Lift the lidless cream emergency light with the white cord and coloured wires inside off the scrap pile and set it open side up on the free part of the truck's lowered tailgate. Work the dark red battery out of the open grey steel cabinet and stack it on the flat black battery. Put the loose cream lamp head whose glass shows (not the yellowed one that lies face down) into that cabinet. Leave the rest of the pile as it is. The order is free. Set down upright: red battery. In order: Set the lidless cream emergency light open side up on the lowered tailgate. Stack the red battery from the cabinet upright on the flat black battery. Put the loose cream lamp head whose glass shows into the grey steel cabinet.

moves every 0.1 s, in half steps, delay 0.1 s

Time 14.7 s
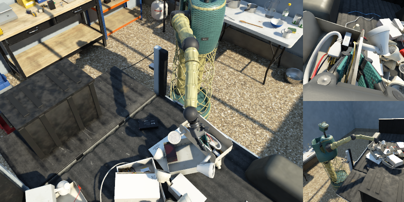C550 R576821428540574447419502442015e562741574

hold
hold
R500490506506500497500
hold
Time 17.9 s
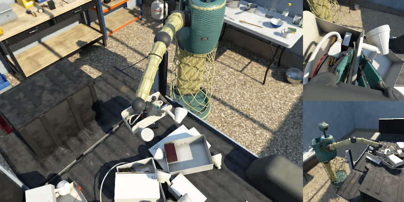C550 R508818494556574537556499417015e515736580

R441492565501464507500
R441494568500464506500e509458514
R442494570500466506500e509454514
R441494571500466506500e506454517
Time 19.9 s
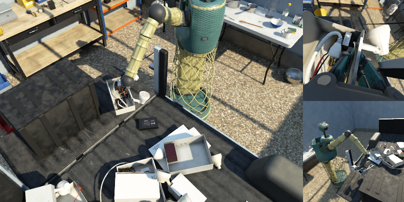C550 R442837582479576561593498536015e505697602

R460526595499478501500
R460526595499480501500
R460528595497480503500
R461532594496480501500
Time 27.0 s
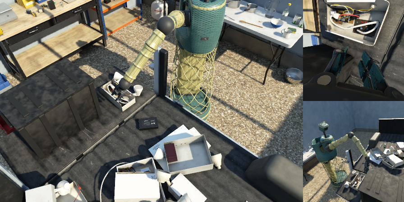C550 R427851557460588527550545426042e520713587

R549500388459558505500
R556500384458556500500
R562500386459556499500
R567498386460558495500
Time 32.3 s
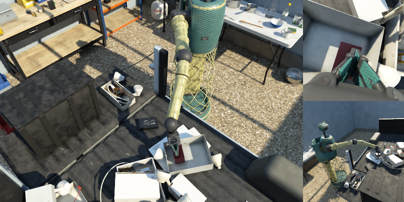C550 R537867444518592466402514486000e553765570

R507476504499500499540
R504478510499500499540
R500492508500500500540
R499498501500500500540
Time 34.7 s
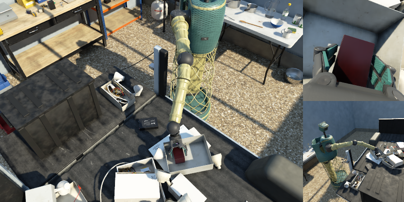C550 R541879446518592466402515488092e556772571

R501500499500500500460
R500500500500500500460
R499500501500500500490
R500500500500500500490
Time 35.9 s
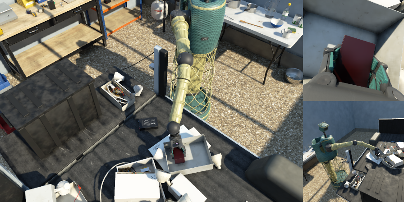C550 R541879446518592466402515488070e556772571

R497466497
R494438494
R491412494
R490396499
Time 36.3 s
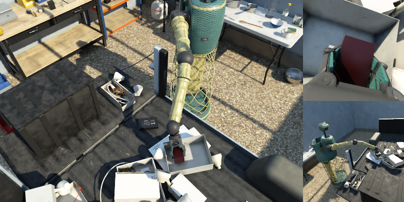C550 R540873445518592466402515488070e556769570

R492402500e509438503
R493412496e506450503
R491424494e501458504
R491436497e500466503
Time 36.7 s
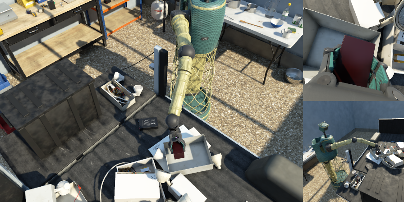C550 R538856444518592466402515488070e557757571

R496450501
R499472504
hold
hold
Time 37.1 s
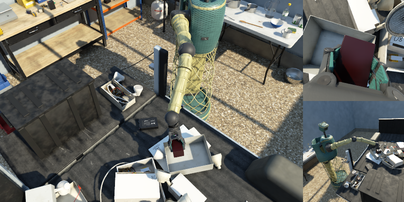C550 R537849443518592466402515488070e557752571

hold
hold
hold
R503484506
R503482506
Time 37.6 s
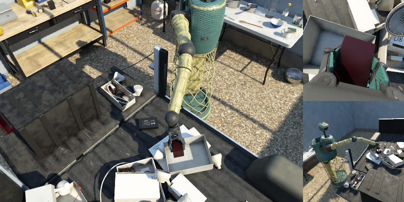C550 R537849443518592466402515488070e556752571

hold
R500484506
hold
hold
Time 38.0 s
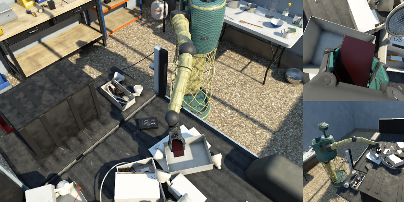C550 R537848443518592466402515488070e557751572

R490482521500490500500
R479474541499480501500
R468466558497472503500
R464464568497466503500
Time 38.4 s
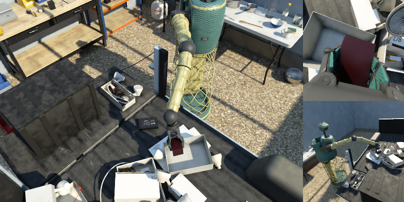C550 R534847448521592467404514477070e555742573

R461472574499464501500
R461482574497464500500
R461490574497462500500
R459492572497462500500e455460514
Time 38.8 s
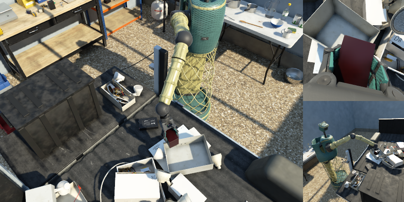C550 R525844463529591471413512452070e546728577

R459492572497462500500e455466514
R461492574496462501500e452464517
R461492574496464501500e449466517
R461492574497464500500e448472516
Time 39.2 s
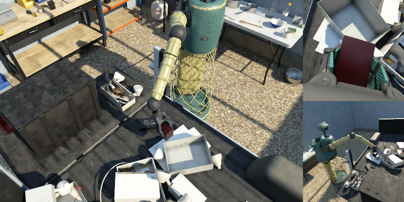C550 R517845478536590477431509428070e535720581

R459492572497462500500e448474519
R459494572496462501500e448476519
R461494574497462500500
R461494574497462500500
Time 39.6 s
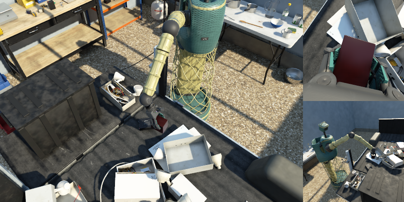C550 R509846491540590484450507413070e527716584

R459494572496464501500
R459496575496464501500
R461498574497462500500
R459502572497462500500
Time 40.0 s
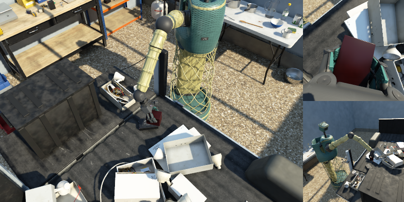C550 R500847507543590493477504403070e517712589

R459516572496462501500
R461530568496464501500
R471554555499472501500
R482572535500482500500e477552483
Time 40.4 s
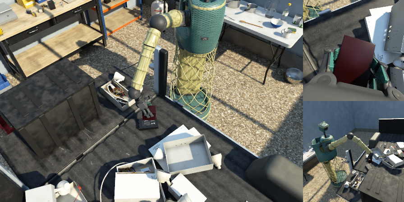C550 R491852521544590503505500400070e507712592

R493582518500492500500
R499578507
R499556504
R500534503
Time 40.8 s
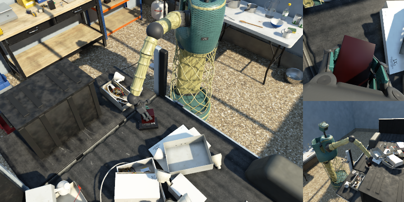C550 R488871526544590506513500401070e503725588

R501518504
R501514504
R501510501
R501510501
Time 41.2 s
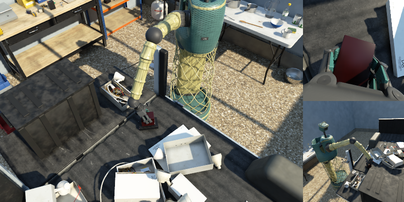C550 R488879526544590506513500401070e502732586

R500502503
hold
hold
R503506503499500501535
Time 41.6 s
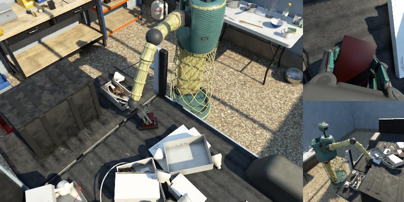C550 R488881526544590506513500401070e501734586

hold
hold
hold
hold
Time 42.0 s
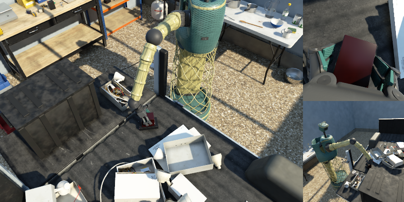C550 R488882526543590506513500401106e501734586

hold
R500488500
R500470500
R497446500
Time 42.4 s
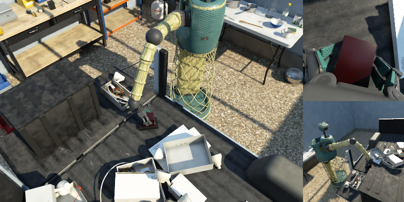C550 R488881526543590506513500401105e502732586

R496422501
R494408500
R494406500e513436521
R497420500e514448517
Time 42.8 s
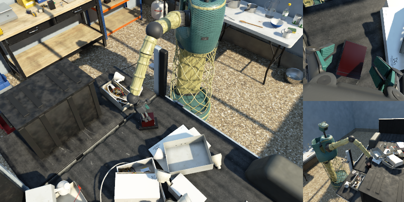C550 R487863526543590505513499401105e503718591

R497442500e510464513
R499466499e504480507
Re501494501
R500498500
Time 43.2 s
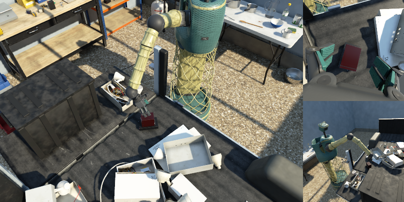C550 R486852526543590506513500401105e505712593

hold
hold
hold
hold
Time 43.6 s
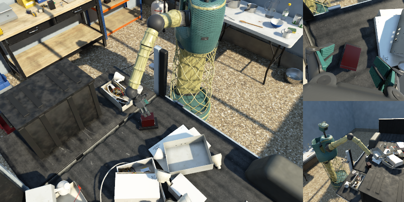C550 R486853526543590506513500401105e505713593

R501502499
R501504499
R501502499
hold
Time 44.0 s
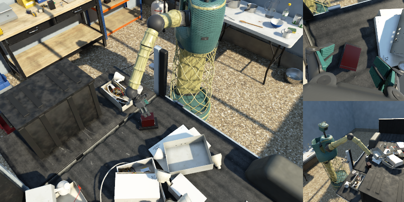C550 R486853526543590506513500401105e505713593

hold
hold
R503498497
R508498489497500500500
R518498473493502501500
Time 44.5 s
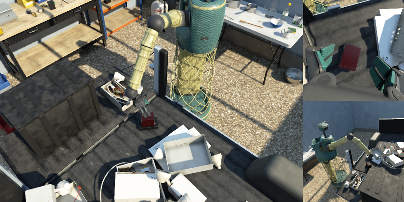C550 R486853525543590505513500401105e505713593

R528496455486502503500e520500491
R541492436482504504500e530498490
R550490420477506506500e531498488
R560486408475508506500e535496487
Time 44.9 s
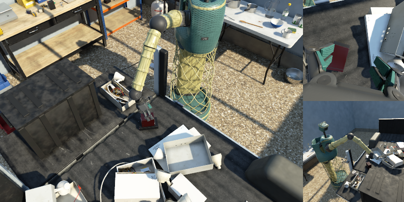C550 R495852511541591492510487401105e510713590

R570482398472510506500e542496486
R580478388468512507500e545498486
R590472381466516509500e551498486
R598464378466518509500e558496487
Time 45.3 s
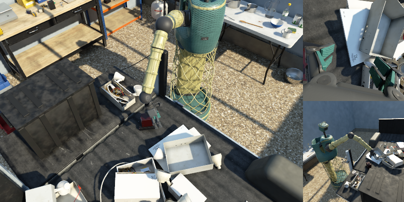C550 R509849490535589472504468405105e518713588

R605458379466520506500e561498487
R611454385466524506500e564500487
R615454395468526504500e565500488
R618454406469528503500e566502490
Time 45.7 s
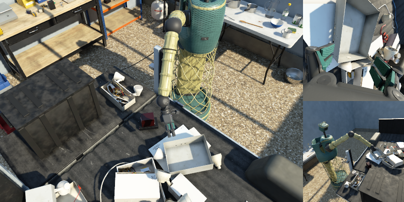C550 R532840464524581446492447416105e532714584

R618456417473532502500e566506490
R620462433479534502500e566508493
R618466448483536500500e562510494
R617472464487536499500e558512495
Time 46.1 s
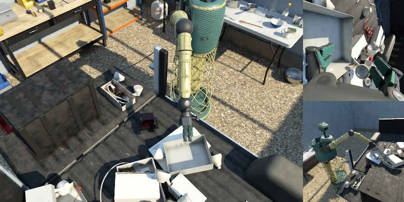C550 R558832447509570429475433431105e550715582

R614482481493538496500e557516494
R609490492497538492500e564520495
R608500505501536490500e569522498
R601506515506534489500e564522498
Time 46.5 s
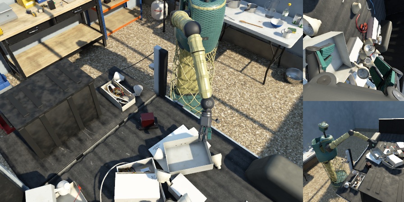C550 R585829444489568427451433445105e566719581

R591508519510532487500e552520501
R579512522511528486500e544522498
R569516524510524484500e535520498
R562514522510520484500e527518498
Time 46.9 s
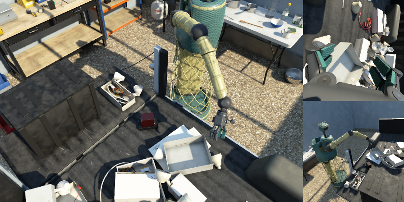C550 R602831448481574435435441452105e575723580

R554512522510516487500e521516498
R544510518508514489500e520514500
R535508515508512491500e517512500
R526504511506508494500e510508499
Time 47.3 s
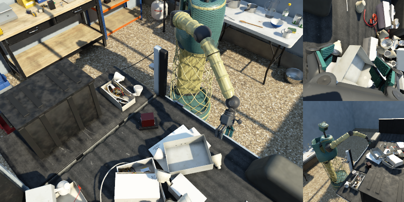C550 R613834453481580443424451458105e580727580

R516502507504504496500e503504500
hold
hold
hold
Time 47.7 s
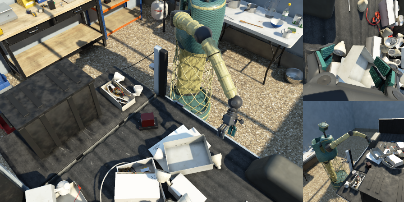C550 R616835454481582446421454458105e582728580

hold
hold
R499500501
hold
R500500500
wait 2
